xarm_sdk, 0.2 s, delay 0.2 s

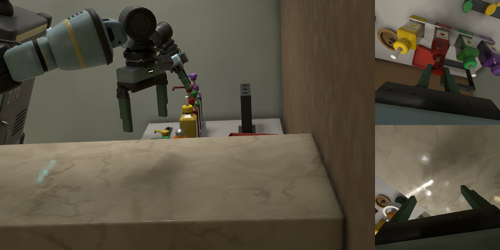R 551 -421 358, 0 1 -100, -50 -86 0, 110. L 566 394 240, 42 0 -91, -2 100 -1, 29. Base. Camera 769 -1621 705, -10 95 -29, 99 9 -7
right.set_servo_cartesian([551.0, -420.7, 358.5, -179.8, 0.3, -30.2])
right.set_gripper_position(850)
left.set_servo_cartesian([566.4, 393.7, 240.4, -179.5, 24.7, -178.7])
left.set_gripper_position(225)
base.move(0.0, 0.0, 0.0)

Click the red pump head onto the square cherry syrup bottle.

right.set_servo_cartesian([551.4, -420.2, 358.5, -179.8, 0.3, -30.2])
left.set_servo_cartesian([568.6, 395.5, 235.5, -179.9, 24.0, -178.8])
left.set_gripper_position(158)
base.move(0.1, 0.0, 0.0)
